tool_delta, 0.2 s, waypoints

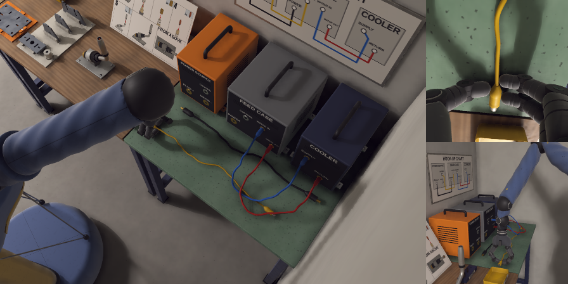R -247 1457 791, -9 99 6, -56 0 -83, 14, tips 0 -22 159, 15 12 160, -15 18 160. Base. Camera 2281, -1 90 45, 100 1 0

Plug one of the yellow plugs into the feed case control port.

R500500501500500500498t500500500i500495500m500500500 B500500500
